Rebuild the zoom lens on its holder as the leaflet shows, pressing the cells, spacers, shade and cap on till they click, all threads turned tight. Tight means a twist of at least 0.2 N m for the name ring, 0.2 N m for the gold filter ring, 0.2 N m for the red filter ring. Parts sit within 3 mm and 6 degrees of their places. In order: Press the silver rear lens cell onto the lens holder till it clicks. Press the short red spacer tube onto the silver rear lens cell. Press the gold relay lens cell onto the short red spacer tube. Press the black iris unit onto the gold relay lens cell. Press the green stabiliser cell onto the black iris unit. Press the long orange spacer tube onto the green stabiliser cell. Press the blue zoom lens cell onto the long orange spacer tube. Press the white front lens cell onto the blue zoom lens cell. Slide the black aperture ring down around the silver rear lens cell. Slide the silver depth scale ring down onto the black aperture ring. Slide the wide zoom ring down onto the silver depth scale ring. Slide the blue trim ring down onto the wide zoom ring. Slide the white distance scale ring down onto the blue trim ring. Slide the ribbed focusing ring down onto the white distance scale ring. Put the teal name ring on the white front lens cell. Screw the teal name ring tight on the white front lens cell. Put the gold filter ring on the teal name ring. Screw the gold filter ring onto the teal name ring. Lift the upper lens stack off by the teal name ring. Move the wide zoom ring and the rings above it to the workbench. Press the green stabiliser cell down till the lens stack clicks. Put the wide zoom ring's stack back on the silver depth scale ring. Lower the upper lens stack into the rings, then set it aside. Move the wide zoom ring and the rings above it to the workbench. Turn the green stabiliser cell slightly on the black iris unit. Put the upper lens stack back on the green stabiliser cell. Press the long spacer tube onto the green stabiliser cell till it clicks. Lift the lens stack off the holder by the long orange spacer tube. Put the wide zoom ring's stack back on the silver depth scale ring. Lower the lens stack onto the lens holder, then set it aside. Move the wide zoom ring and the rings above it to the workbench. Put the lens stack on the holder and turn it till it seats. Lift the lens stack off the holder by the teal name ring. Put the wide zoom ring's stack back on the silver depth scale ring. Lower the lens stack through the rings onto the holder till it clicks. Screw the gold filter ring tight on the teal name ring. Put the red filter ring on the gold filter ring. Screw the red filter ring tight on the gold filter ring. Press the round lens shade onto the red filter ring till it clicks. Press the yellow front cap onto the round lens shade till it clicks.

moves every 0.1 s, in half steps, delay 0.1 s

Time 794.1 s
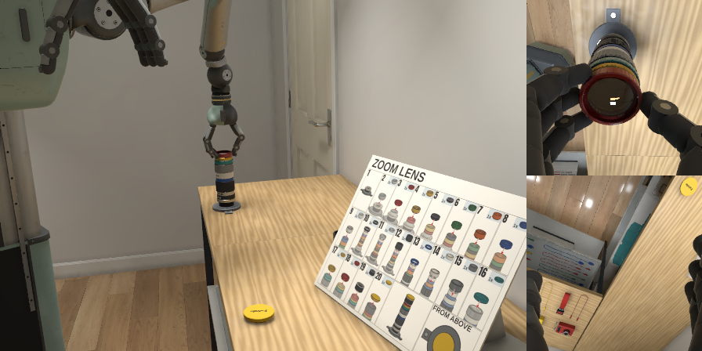C514 R446503438501600500577500564126t500425645i523574647m500574647r477574647e369423435 L465583663500600500600500505048t500530644i523473646m500465647r477475646e473458609

L497502497500572500500
L497502497498568500500
L498502499498542500500
hold
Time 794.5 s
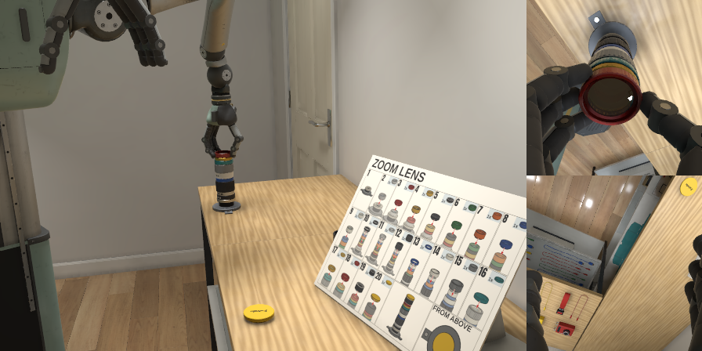C514 R446503438501600500577500564126t500425645i523574647m500574647r477574647e369422435 L464583662500600500590500456048t500530644i523473646m500464647r477475646e475460608

hold
L496502499500534498500
L496502499500566498500
L496502499500576500500
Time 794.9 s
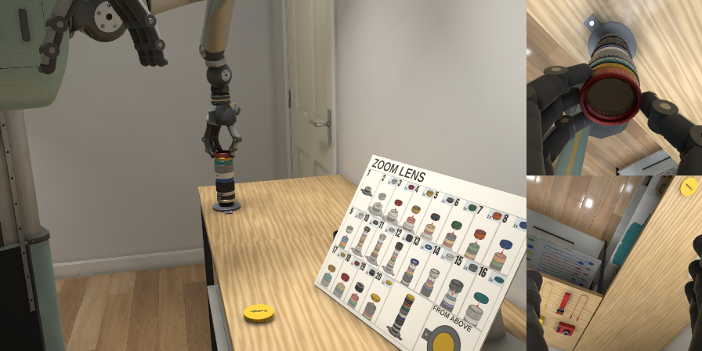C514 R446503438501600500577500564126t500425645i523574647m500574647r477574647e369422435 L464583662500600500579500439048t500530644i523473646m500464647r477475646e476460607

L496502499500578500500
L494502499500580500500
L494502499500580500500
L494502499500578500500
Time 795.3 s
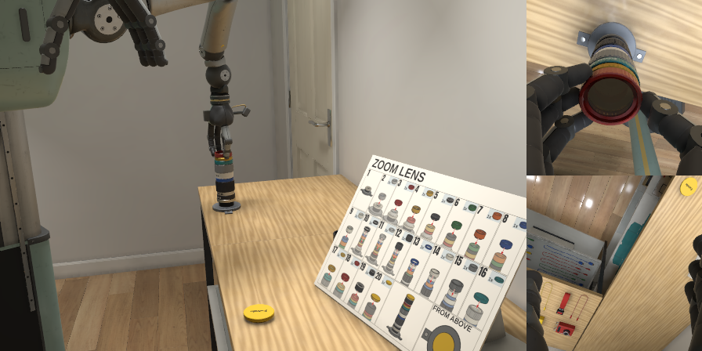C514 R446503438501600500577500564126t500425645i523574647m500574647r477574647e369422435 L463583662500600500531500405048t500530644i523473646m500464647r477475646e477462606

L494502499500572500500
L496502501500544500500
L496502501500516500500
hold
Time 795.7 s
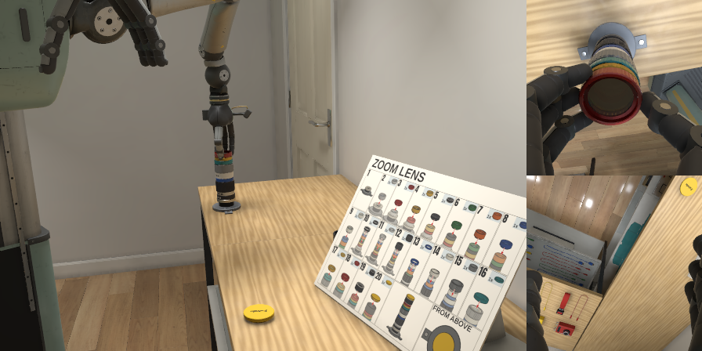C514 R446503438501600500577500564126t500425645i523574647m500574647r477574647e369422435 L463583662500600500490500400048t500530644i523473646m500465647r477475646e478464606

hold
Lt500489498i500506499m500508499r500504500
L498500500t500496500i500502500m500503500r500501500
Lt500501500i500499500m500499500r500499500
hold
Lt500501500i500499500m500499500
Li500499500m500499500r500499500
Lt500503500i500497500m500497500r500497500
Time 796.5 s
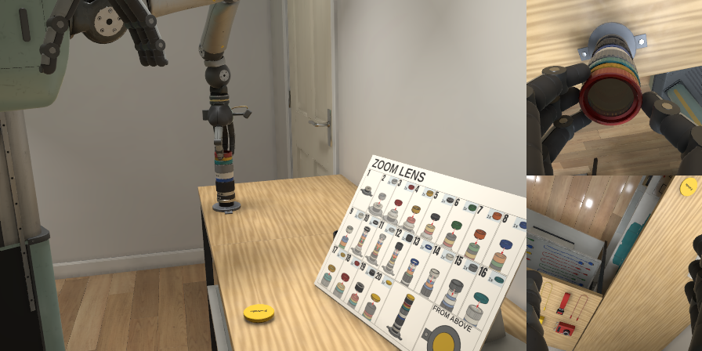C514 R446503438501600500577500564126t500425645i523574647m500574647r477574647e369422435 L463583662500600500489500401052t500532645i523471646m500463647r477473646e478464606

Lt500507500i500491500m500494500r500490500
Lt500509500i500489500m500493500r500486500
Lt500507500i500492500m500496500r500490500
Lt500504500i500497500m500499500r500495500
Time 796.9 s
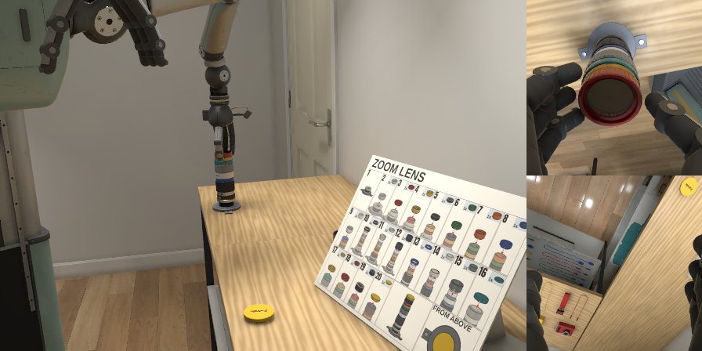C514 R446503438501600500577500564126t500425645i523574647m500574647r477574647e369422435 L463583662500600500489500401063t500538645i523463647m500457647r477463647e478464606

L498498500500492500500t500502500i500499500
L498498500500456500500t500504500i500497500m500498500r500497500
L500498500500418500500m500499500
L500498500500400500500m500500499
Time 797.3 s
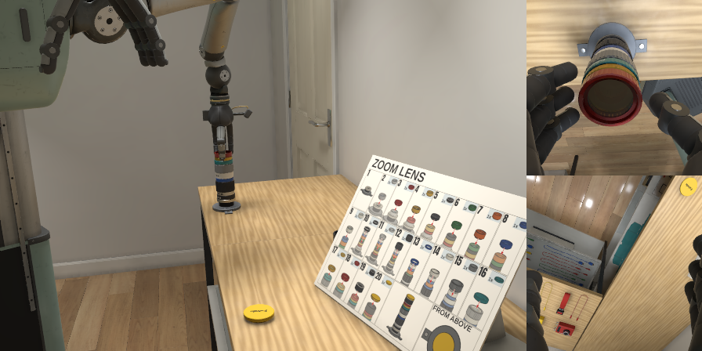C514 R446503438501600500577500564126t500425645i523574647m500574647r477574647e369422435 L463583662500600500503500400067t500541645i523461647m500457647r477461647e478464606

L500496500500398500500m500502500
L500498500502398500500
L500498502502396500500
L500498502500396500500e486486511
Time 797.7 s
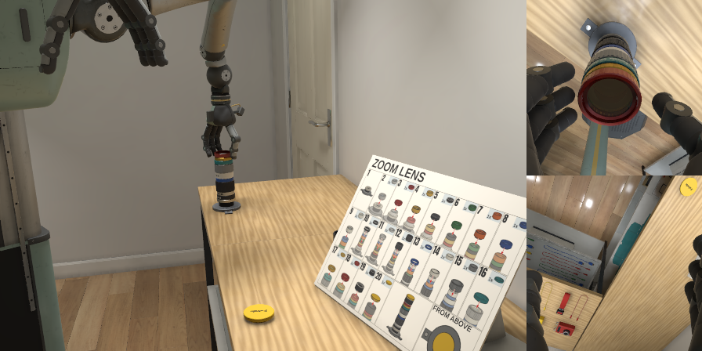C514 R446503438501600500577500564126t500425645i523574647m500574647r477574647e369422435 L464583662500600500572500430069t500544645i523458647m500457647r477458647e477461607

L499498504500396500500
L497498505502396500500
L497496505502398500500
L499496502500398500500
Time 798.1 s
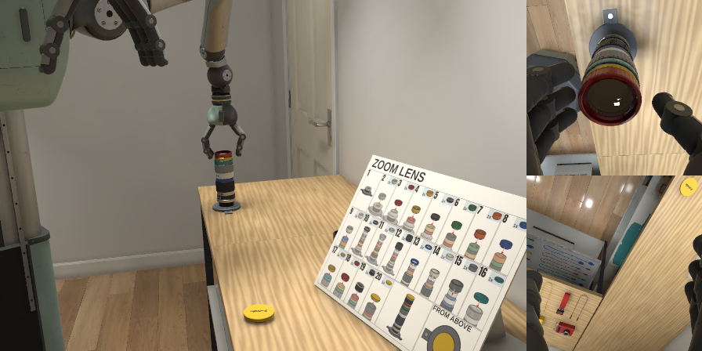C514 R446503438501600500577500564126t500425645i523574647m500574647r477574647e369422435 L464583663500600500599500512068t500544645i523458647m500458647r477458647e474458609

L497498503500398500500
L497500503502398500500
L495498503502398500500
L494498501500398500500
